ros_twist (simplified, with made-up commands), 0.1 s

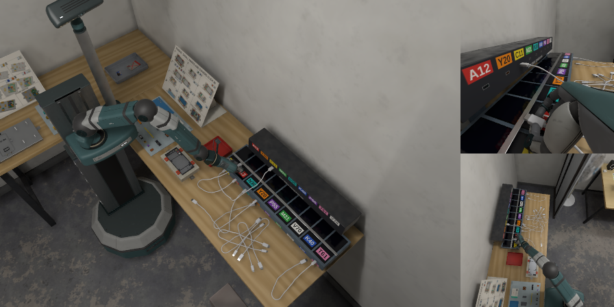R 543 523 74, -3 68 -73, 100 4 0, 4, tips 17 33 106, 18 61 108, 7 44 64. Base. Camera 1367 -139 1703, -46 34 -82, 63 78 -3

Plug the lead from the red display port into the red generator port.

twist: {linear: {x: 0.001, y: 0.001, z: 0.008}, angular: {x: 0.00, y: 0.00, z: 0.00}}
gripper: {position: 0.000}
thumb: {thumb_x: 0.003, thumb_y: 0.015, thumb_z: 0.002}
index: {index_x: 0.008, index_y: -0.011, index_z: -0.002}
middle: {middle_x: 0.000, middle_y: 0.000, middle_z: 0.000}
cmd_vel: {linear: {x: 0.000, y: 0.000}, angular: {z: 0.00}}
